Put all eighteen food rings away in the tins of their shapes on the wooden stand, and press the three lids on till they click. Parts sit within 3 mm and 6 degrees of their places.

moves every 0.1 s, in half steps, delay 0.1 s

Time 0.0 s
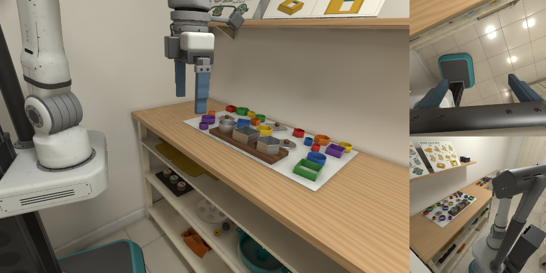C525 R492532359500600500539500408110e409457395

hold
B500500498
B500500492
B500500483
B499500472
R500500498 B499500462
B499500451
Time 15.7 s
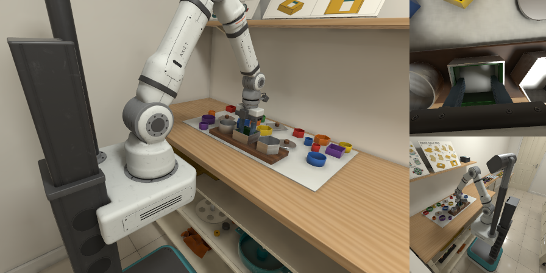C525 R549596461500600500565500424046e501468424

R503454516500496500500
R506450542500488500500
R509462572500480500500
R511476596500472500500
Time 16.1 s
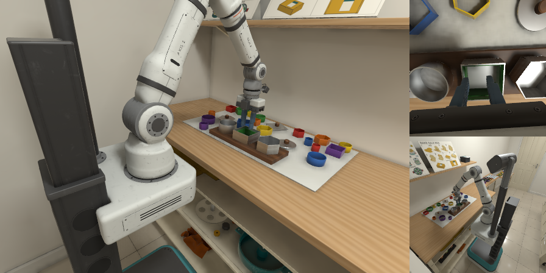C525 R550587467500600500569500428031e497466422

R514490607500466500500
R514498609500464500500
R514504609500464500500
R514512607500464500500
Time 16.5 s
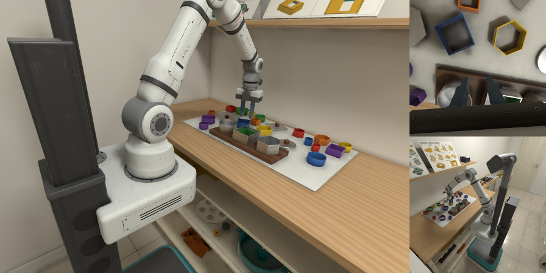C525 R553585491500600499585500447031e500472434

R511526596502468500500
R509540574502474500500
R505542546502480500500
R502536520
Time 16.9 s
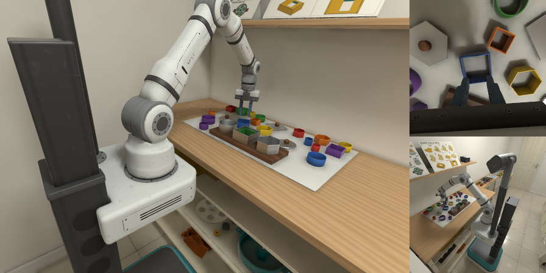C525 R555591509500600499595500468031e505483447

R501522504502496500500
R500510498
R500502498500500500500
hold
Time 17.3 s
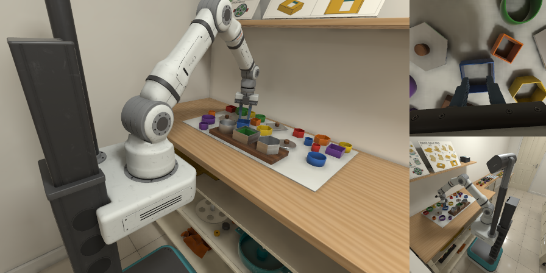C525 R555596511500600500596500471031e507486450

hold
R500504498
R500512498
R500520498
R500524498
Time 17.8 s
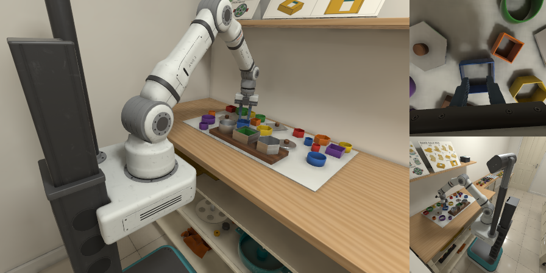C525 R555597510500600500596500471031e507486450

R500520500
R500514500500500500513
R500508500
hold
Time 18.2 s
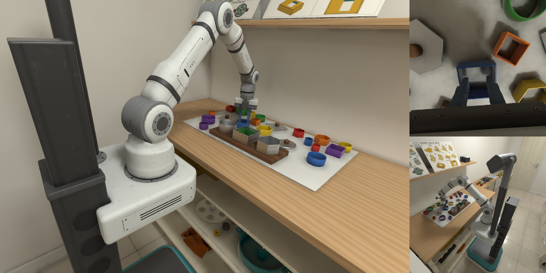C525 R555601510500600500596500471031e508488452

hold
R500500500
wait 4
R500478498
R499454494
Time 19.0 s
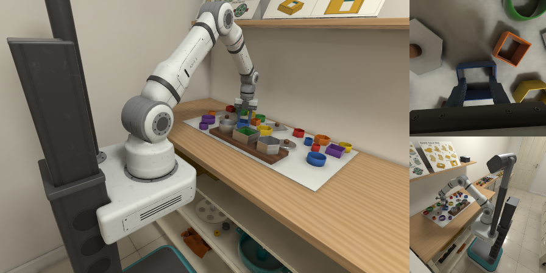C525 R555602510500600500596500471041e509488452

R497430476500512500500
R495420454500524500500
R491434426500530500500
R489456406500532500500
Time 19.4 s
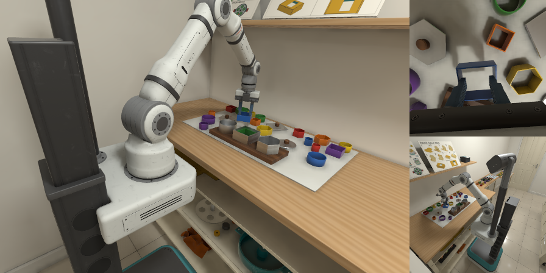C525 R554588505500600500593500463041e505480445

R487478398500534500500
R487490395498536500500
R486496393498534500500
R487500397500532500500
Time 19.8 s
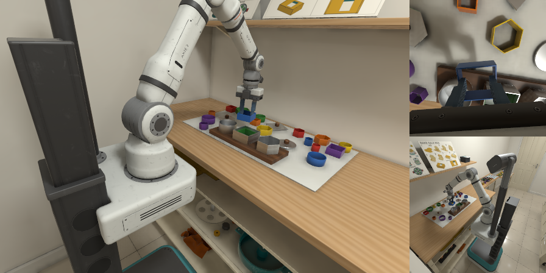C525 R552582484500600500580500440041e499470430

R490504410500526500500
R491506428498520500500
R495512456498512500500
R496516480
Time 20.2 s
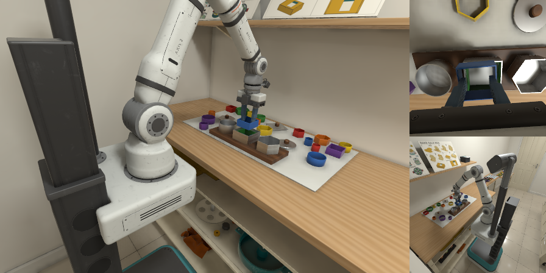C525 R549583464500600500566500425041e495464420

R499512494500502500500
hold
hold
hold
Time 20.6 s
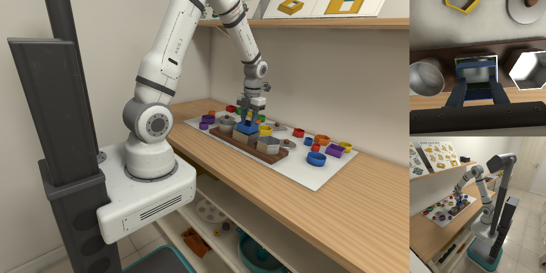C525 R549585461500600500564500424041e495464419

R498508500
R498518500
R500526500
R500530500
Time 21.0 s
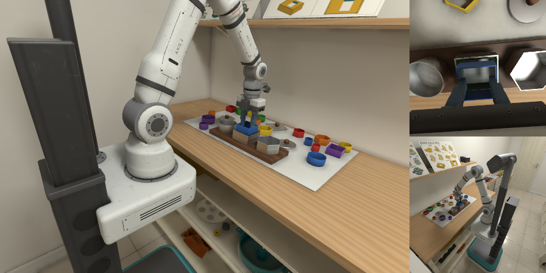C525 R549587461500600500565500424041e496465420

R500532500
R500532500
R500526500
R500516500
